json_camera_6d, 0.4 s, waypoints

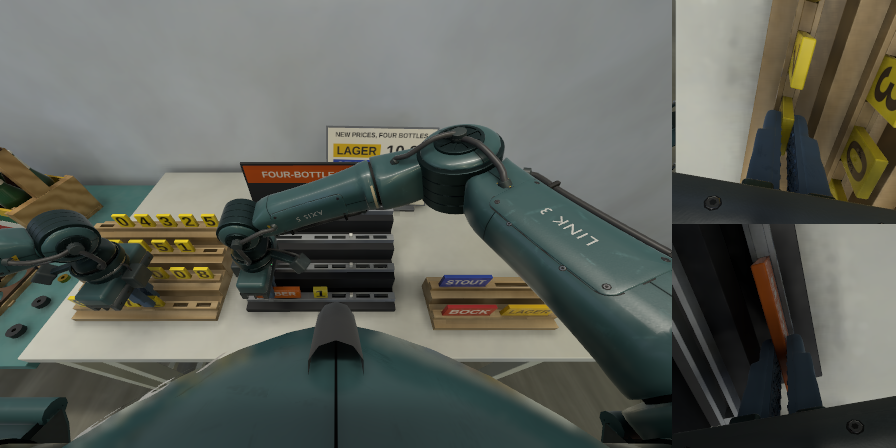R -142 140 513, -1 67 74, 0 74 -67, 7. L -389 155 499, 0 67 75, 0 -75 67, 7. Base. Head 0 48. Camera 530, 0 -67 -74
{"right": {"position": [-0.142, 0.140, 0.513], "rotation": [1.000, 0.003, 0.007, 0.003, 0.742, -0.671], "gripper": 0.007}, "left": {"position": [-0.389, 0.155, 0.499], "rotation": [-1.000, -0.004, 0.000, 0.003, -0.746, 0.666], "gripper": 0.007}, "base": [0.000, 0.000, 0.000], "head": [0.000, 0.836]}

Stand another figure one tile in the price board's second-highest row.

{"right": {"position": [-0.141, 0.141, 0.513], "rotation": [1.000, 0.009, 0.014, 0.003, 0.742, -0.671], "gripper": 0.022}, "left": {"position": [-0.389, 0.155, 0.498], "rotation": [-1.000, -0.003, 0.000, 0.002, -0.747, 0.665], "gripper": 0.000}, "base": [0.000, 0.000, 0.000], "head": [0.000, 0.836]}
